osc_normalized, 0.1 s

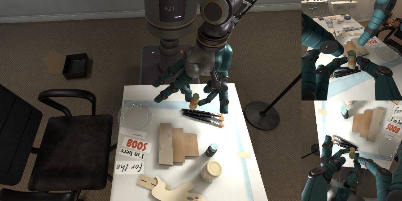R 745 77 214, 0 1 -100, 11 -99 -1, 45, tips 0 -38 232, 37 164 207, 0 35 235, -37 164 206. L 735 80 128, 79 -35 -50, -41 -91 0, 26, tips 0 29 231, 37 -125 232, 0 -25 233, -37 -125 232. Camera 1168 -69 808, -53 -6 -84, -2 100 -6

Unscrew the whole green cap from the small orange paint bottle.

[-0.001, -0.007, -0.052, 0.000, 0.000, 0.000, 0.61, 0.000, 0.000, 0.000, 0.000, 0.000, 0.000, 0.000, 0.000, 0.000, 0.000, 0.000, 0.000, 0.001, -0.003, 0.001, 0.000, 0.000, 0.000, 0.88, 0.000, 0.000, 0.000, 0.000, 0.000, 0.000, 0.000, 0.000, 0.000, 0.000, 0.000, 0.000]
